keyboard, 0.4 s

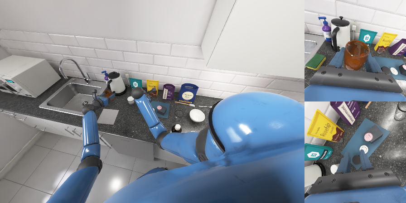R -27 623 544, 27 83 49, 58 27 -77, 31. L -343 592 568, 22 34 92, 97 0 -24, 60. Base. Head -29 50. Camera 826, 0 77 64, 100 0 0

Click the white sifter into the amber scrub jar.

R> d1 f68 w20 k15 e4 j10 L> d48 f67 s24 e8 x10
